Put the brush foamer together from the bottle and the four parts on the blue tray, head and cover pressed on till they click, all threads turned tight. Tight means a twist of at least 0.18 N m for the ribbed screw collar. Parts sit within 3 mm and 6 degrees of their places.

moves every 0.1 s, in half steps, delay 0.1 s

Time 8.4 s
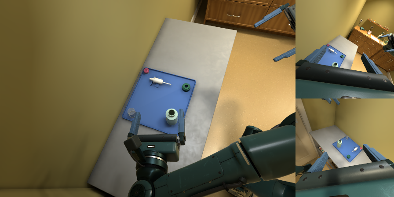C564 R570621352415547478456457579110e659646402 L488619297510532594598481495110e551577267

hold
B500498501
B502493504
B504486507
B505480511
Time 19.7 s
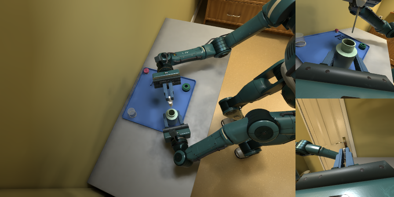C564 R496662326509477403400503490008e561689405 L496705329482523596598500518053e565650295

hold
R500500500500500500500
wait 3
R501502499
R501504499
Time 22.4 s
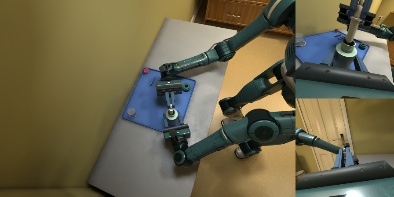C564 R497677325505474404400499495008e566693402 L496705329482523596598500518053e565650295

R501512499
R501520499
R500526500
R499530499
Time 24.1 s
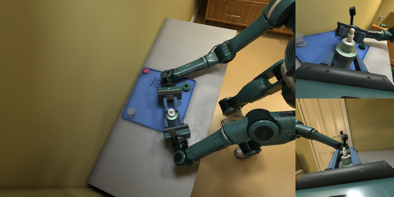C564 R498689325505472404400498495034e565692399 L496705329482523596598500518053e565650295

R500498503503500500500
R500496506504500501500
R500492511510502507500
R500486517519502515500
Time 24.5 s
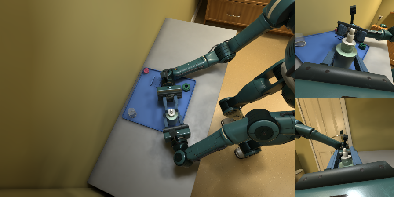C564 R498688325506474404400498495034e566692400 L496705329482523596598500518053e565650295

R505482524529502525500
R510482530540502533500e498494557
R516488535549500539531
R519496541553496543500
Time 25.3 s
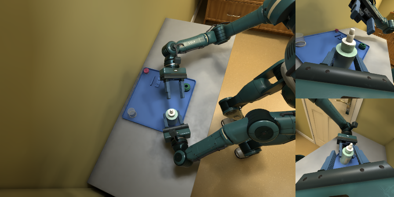C564 R503686340506540408414456476062e563686426 L496705329482523596598500518053e565650295

R525528549556474537500e479464533
R526530551557470533500e478464523
R525530549556468529500e476462516
R523532548556466526500e476464510
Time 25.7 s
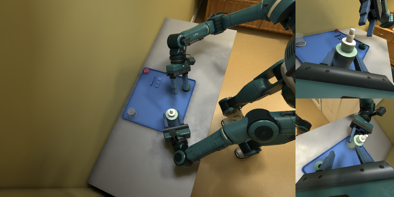C564 R509691351505575434436452440065e558677434 L496705329482523596598500518053e565650295

R523534548557464522500e476468502
R523536548557462519500e476472493
R522536544551464513500
R519534535544470509500e480476495
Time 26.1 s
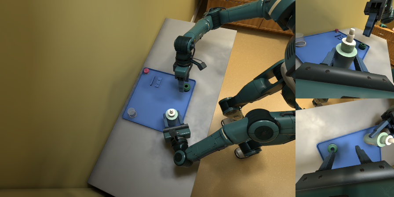C564 R514699362502596473464476410065e553670435 L496705329482523596598500518053e565650295

R512528525533476504500e482472499
R506520517520486503500e487478502
R506514508510494501500e494488503
R503506503
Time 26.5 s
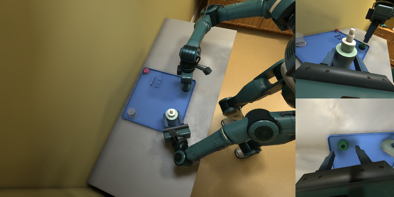C564 R517705368500600498482498402065e550665435 L496705329482523596598500518053e565650295

hold
hold
R500500500
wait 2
R500506500
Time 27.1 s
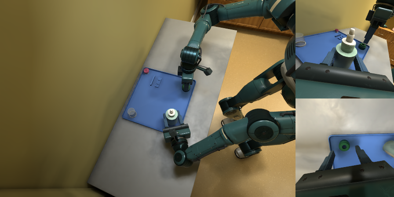C564 R518705368500600500483500402065e550664435 L496705329482523596598500518053e565650295

R499514501
R500526503
R500536503
R500542503
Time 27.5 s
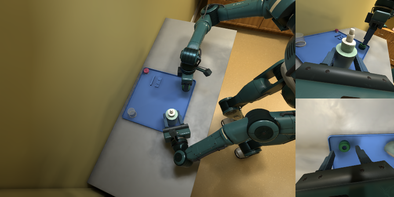C564 R518708369500600500483500402065e550665435 L496705329482523596598500518053e565650295

R500540503
R499528501
R500516500
R501508499
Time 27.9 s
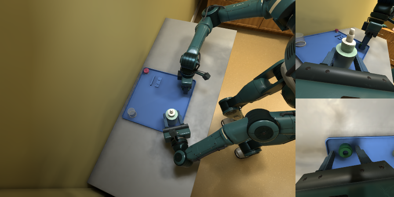C564 R517716369500600500483500402065e552668436 L496705329482523596598500518053e565650295

R500504500
hold
R500500500500500500468
hold
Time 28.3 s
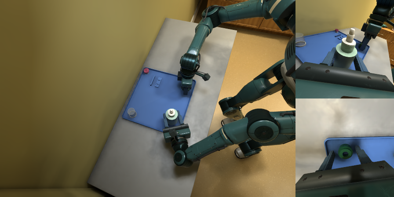C564 R518718369500600500483500402065e552668436 L496705329482523596598500518053e565650295

hold
hold
hold
hold
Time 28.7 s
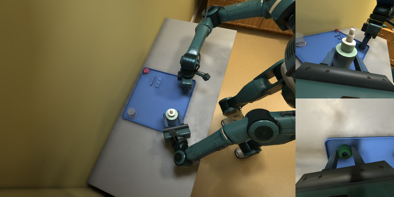C564 R518717369500600500483500402041e552668436 L496705329482523596598500518053e565650295

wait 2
R499492499500498500490
R497482497500494500500
R494462489500488500500
R490444479500480500500
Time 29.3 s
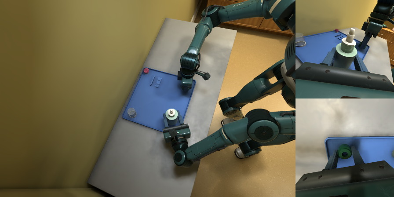C564 R517716369500600500485500401041e552667436 L496705329482523596598500518053e565650295

R483430466501470499500
R478420454501462499500e456452454
R474420441500460500500e451436447
R468426433500458500500e454430438
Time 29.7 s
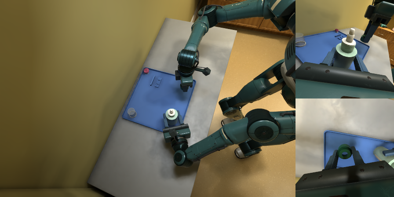C564 R514701362500600500506500400041e544660429 L496705329482523596598500518053e565650295

R465432427500458500500e459428430
R461438423499458501500e468434424
R458448420500458503500e478450411
R459464419500458503500
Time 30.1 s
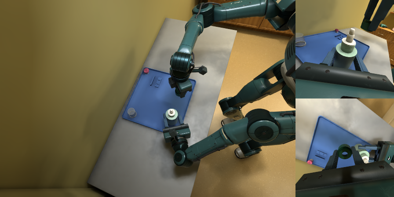C564 R506685346501600500538500407041e535645413 L496705329482523596598500518053e565650295

R465484427499464501500
R471500441499472501500
R480510461499484501500
R487514479501492501500
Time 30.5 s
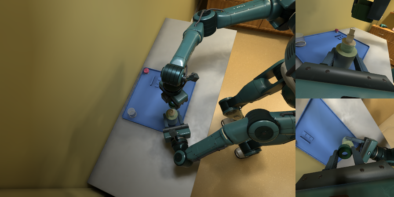C564 R499680330500600500561500421041e534638395 L496705329482523596598500518053e565650295

R494510492500496500500
hold
R499502501
hold
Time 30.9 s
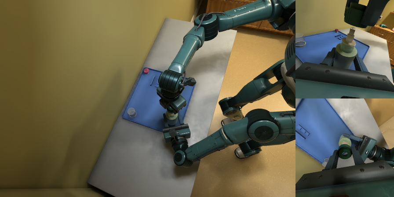C564 R497682327500600500565500424041e535638391 L496705329482523596598500518053e565650295

hold
hold
R500506500
R500514500
R499526499
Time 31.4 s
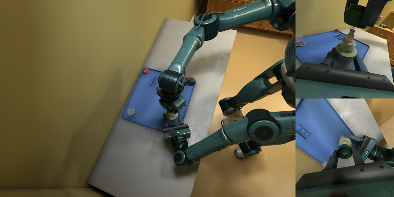C564 R497683327500600500565500424041e535639391 L496705329482523596598500518053e565650295

R499532499500506500500
R500532497500524500500
R499526499500546500500
R500518500500574500500
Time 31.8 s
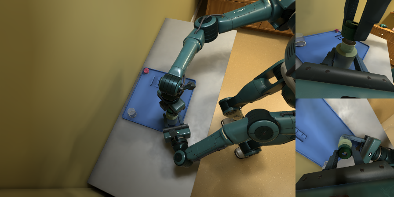C564 R497689327500600500558500419041e535642391 L496705329482523596598500518053e565650295

R501514499500594500500
R499512499500604500500
R499512499499608499500
R499510501499610499500e504522496
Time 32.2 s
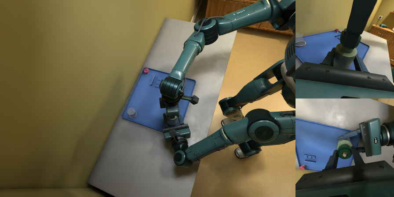C564 R497692327500600500495500400041e536644390 L496705329482523596598500518053e565650295

R500506500499610499500
R499504501500610500500
R499502501501610499500
R499502501500610497500
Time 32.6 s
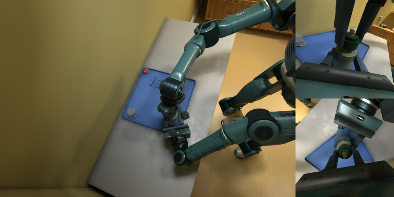C564 R497694327499600500423499437041e536648390 L496705329482523596598500518053e565650295

R499502501500612497500
R499502501500610497500
R499502501499610499500e504516493
R499502501499612499500
